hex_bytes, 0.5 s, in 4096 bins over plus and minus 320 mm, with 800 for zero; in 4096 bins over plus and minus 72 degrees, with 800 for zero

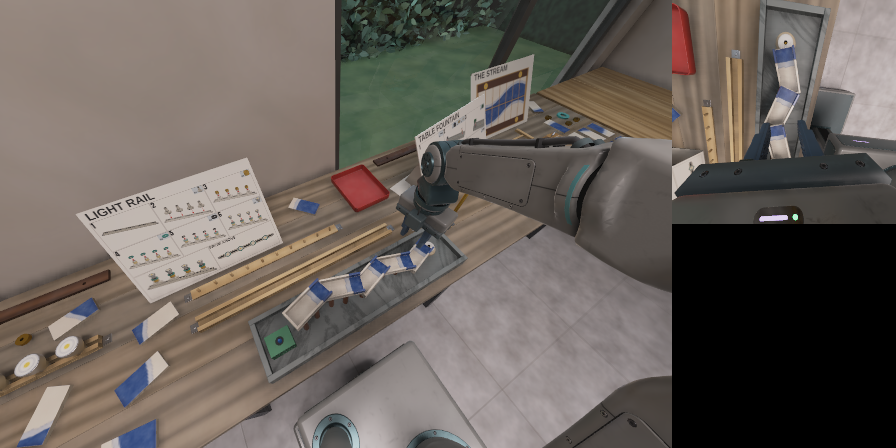R 186 488 313, -1 100 -1, 67 0 -74, 38. Base. Head 60 54. Camera 718, 0 81 58, 100 0 0

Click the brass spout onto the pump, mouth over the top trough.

AE87FD8017FE7FC889A7C800800800800800
